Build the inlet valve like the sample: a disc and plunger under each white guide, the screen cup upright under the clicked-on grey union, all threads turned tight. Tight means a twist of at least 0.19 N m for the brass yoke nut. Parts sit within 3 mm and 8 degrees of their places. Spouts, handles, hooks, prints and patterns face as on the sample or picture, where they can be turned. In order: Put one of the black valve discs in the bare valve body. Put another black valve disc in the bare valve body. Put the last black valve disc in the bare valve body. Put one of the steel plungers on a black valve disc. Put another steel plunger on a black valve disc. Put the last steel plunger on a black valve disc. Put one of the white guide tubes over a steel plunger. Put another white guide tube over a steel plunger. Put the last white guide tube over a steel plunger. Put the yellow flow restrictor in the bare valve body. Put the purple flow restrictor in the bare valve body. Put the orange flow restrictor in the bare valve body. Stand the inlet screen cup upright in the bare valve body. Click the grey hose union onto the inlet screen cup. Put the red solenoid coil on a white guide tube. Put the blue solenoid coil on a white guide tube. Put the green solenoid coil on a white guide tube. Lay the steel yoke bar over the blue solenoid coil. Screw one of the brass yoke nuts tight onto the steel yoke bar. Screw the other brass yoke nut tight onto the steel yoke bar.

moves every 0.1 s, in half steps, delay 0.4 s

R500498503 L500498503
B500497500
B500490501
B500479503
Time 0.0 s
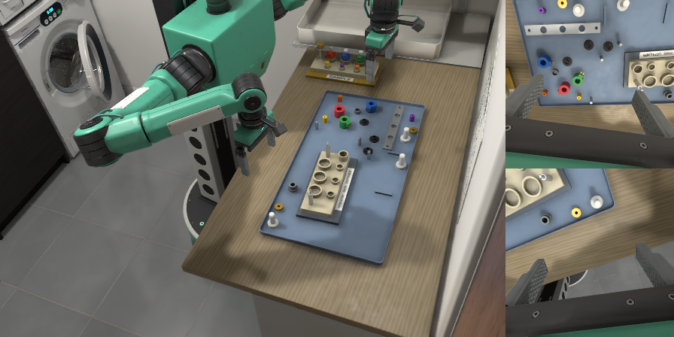C546 R476731479499600500443500418110e385690466 L565718546500600500443500418110e578674638

B500468505
L493498496 B500459506
B501451506
B501443507
B501438508
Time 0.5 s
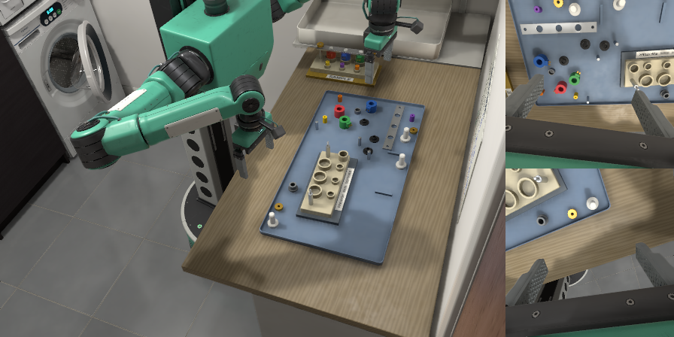C546 R474731475499600500443499418110e383690463 L563718542500600500443500418110e575674635

B501435509
B501433509
B501432509
B501433509
B500436508
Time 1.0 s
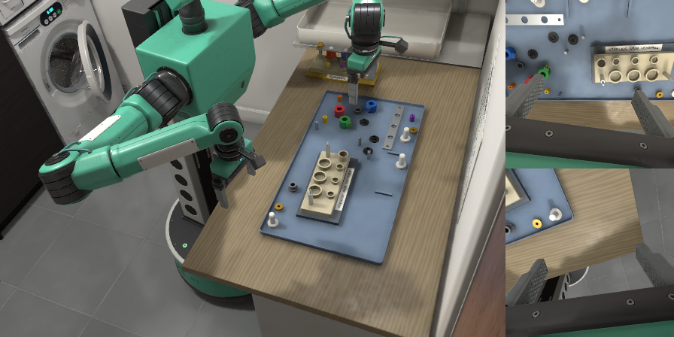C546 R461731451499600500445500416110e372690439 L548718521500600501446500416110e560674616

B500441508
B500447507
B501454506
B501463505
B500473504
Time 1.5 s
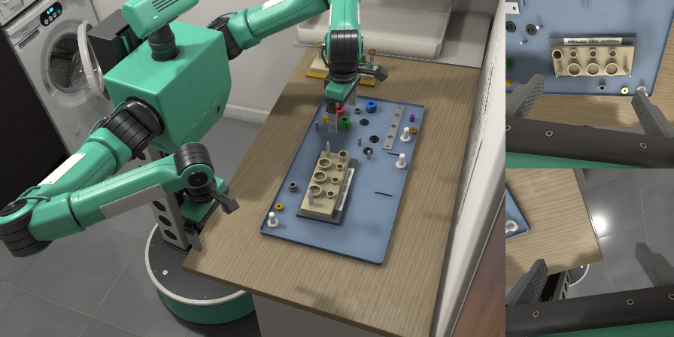C546 R446731422499600500448500415110e358690407 L531718494500600501448501414110e540674590

B500484502
hold
hold
hold
hold
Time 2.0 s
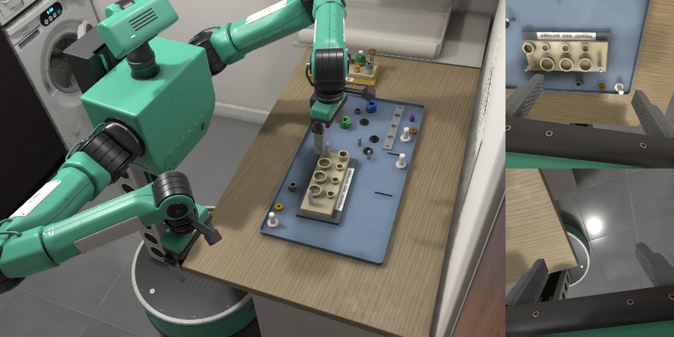C546 R439731405499600500450500414110e350690386 L522718479500600501450501413110e528674574

hold
L497498500 E503500
E521500
E551500
E586500
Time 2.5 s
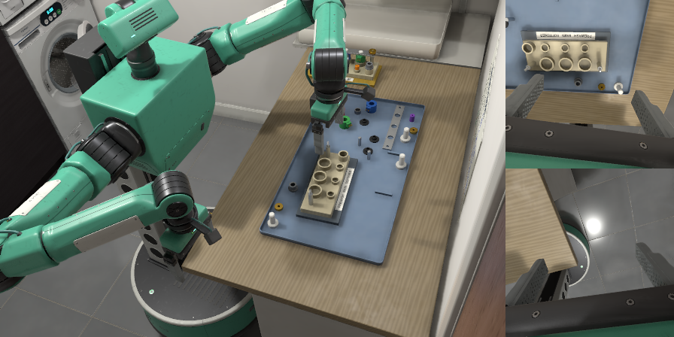C546 R439731405499600500450500413110e350690385 L522718480500600501450500413110e527674572

E612500
R499498503 E622500
E614500
E588500
E553500
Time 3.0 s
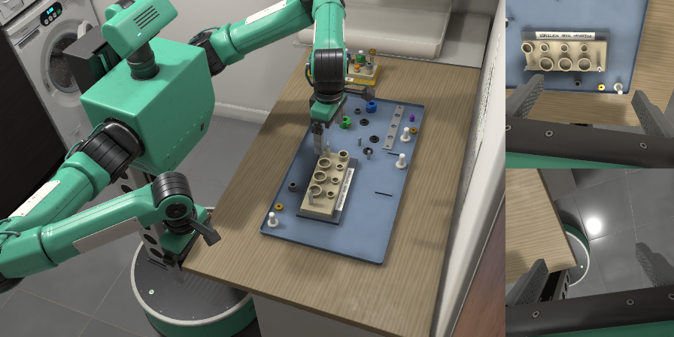C546 R439731405499600500450500413110e350690385 L522718480500600501450500413110e527674572

hold
hold
hold
hold
hold
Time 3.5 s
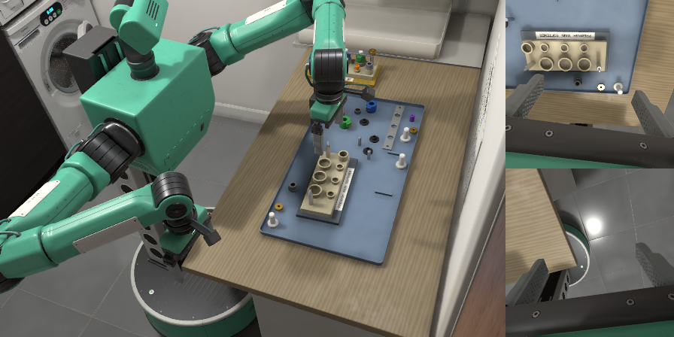C546 R439731405499600500450500413110e350690385 L522718479500600501450501413110e527674572

hold
L506506514
L514516526500502500460
L527532548500504500460
L539546564500508500460
L547556577498512500460
L549560583500516500474e515540578
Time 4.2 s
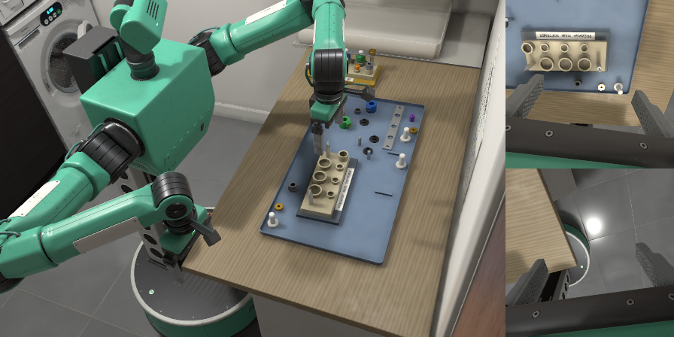C546 R439731405499600500450500413110e350690385 L522719480500600501450501413110e527675573

L549562585500518500500e511540578
L549560583500518500500e507542576
L549560583500516500500e503544574
L551562583500516500500e499544570
L551562583500516500500e495542570
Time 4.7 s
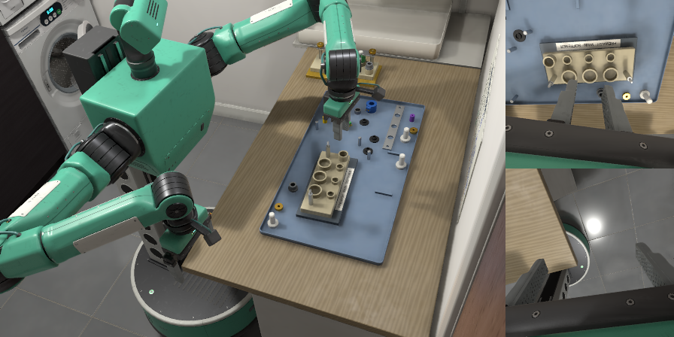C546 R439731405499600500450500413110e350690385 L533732497500600500443500418031e532684590

L549564581500516500500e491540568
L545570575500518500500e489538562
L543574571500516500500
L533574556500512498500
L524570540500510498500
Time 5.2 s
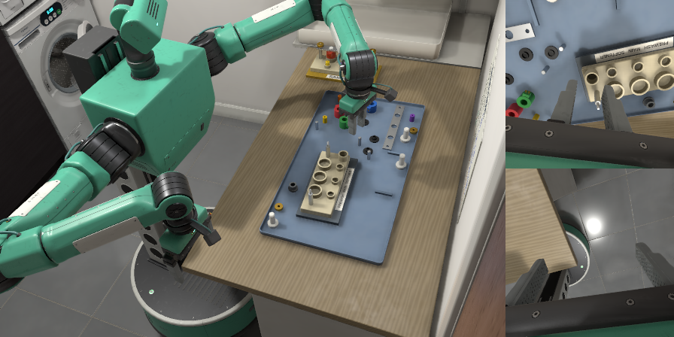C546 R439731405499600500450500413110e350690385 L547748518500600500430500428031e532695611

L514554522
L506536510
L500518504
L498508502
hold
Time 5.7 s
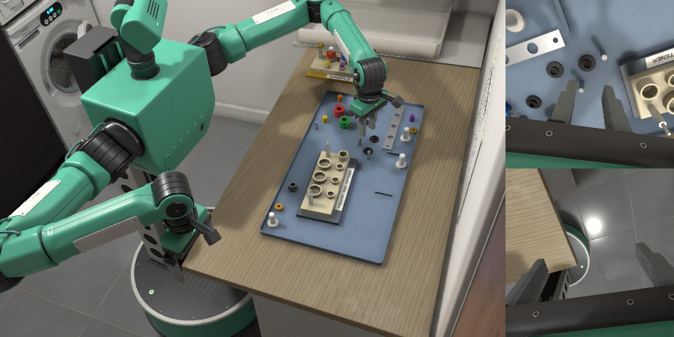C546 R439731405499600500450500413110e350690385 L557768535500600500421500438031e529705624

hold
hold
hold
hold
L498496502
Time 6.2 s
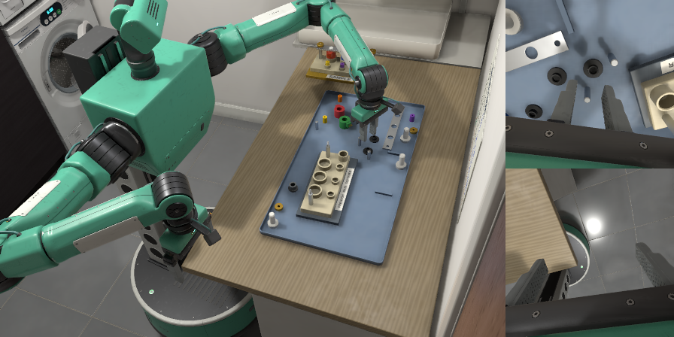C546 R439731405499600500450500413110e350690385 L558774536500600500421500439031e529707625

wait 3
L500506494
L502516488
L500536490
L500552496
L500548500
L498534502
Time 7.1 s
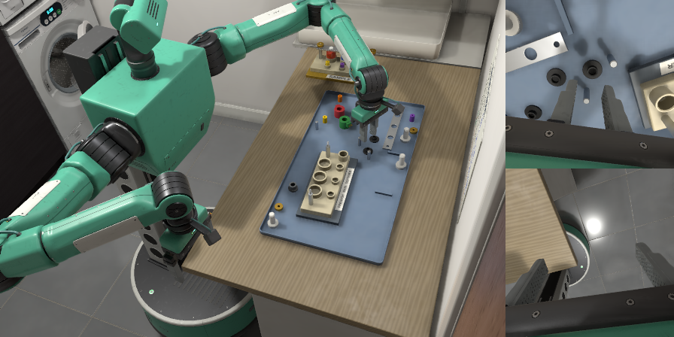C546 R439731405499600500450500413110e350690385 L558775535500600500421500439031e529707624

L498520502
L498512502e502496494
Le502496494
hold
hold
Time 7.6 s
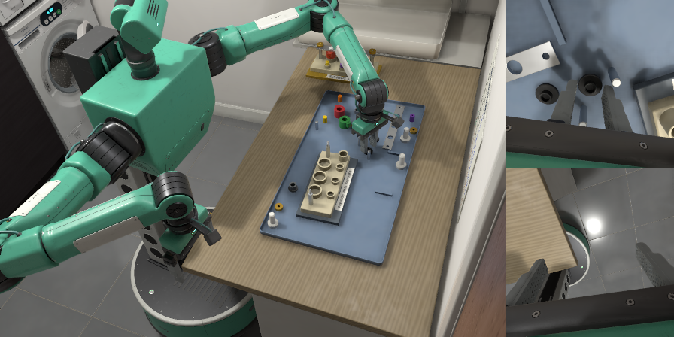C546 R439731405499600500450500413110e350690385 L558785534500600500421500439031e531712622

L498498502500500500469
hold
hold
hold
hold
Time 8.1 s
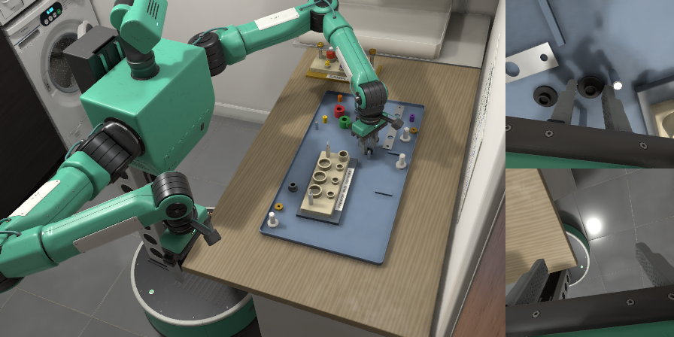C546 R439731405499600500450500413110e350690385 L558787534500600500421500439031e531711622

hold
L500484500
L500468500
L498444502
L494428500
L480430484500498500500
L462444464500494500500
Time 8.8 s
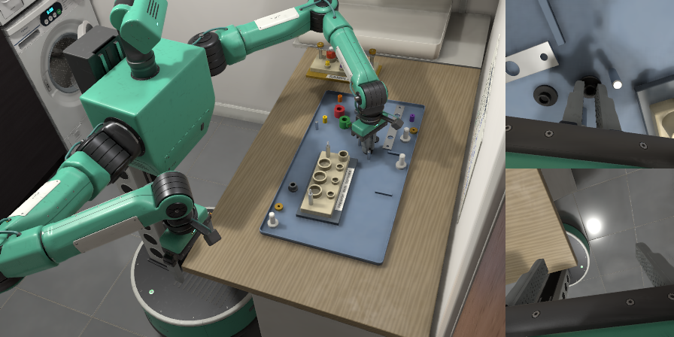C546 R439731405499600500450500413110e350690385 L558786534500600500421500439014e531711622

L443466443500486500500e513476456
L429482431500476500500e517482440
L419494425500472502500e517484434
L419498423500470502500
L421498423500470500500
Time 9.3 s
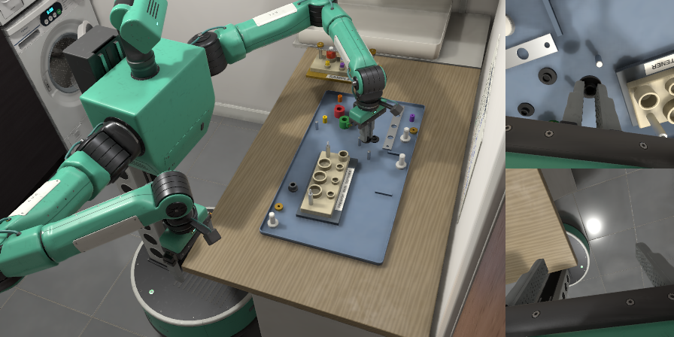C546 R439731405499600500450500413110e350690385 L554770530500600500422500437014e531706621

L421498423498470500500
L421498423498470500500
L425498427500472500500
L431500435500476500500e501492420
L441502443498482502500e497492428
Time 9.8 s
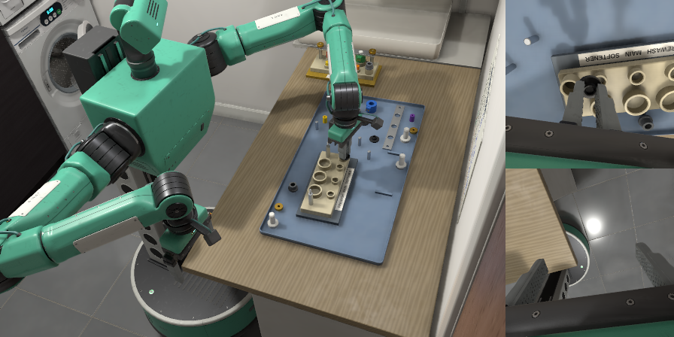C546 R439731405499600500450500413110e350690385 L534768510500600501440501420014e535701603

L458502461498490502500
L476504478
L488506492
L494504498
L498502502
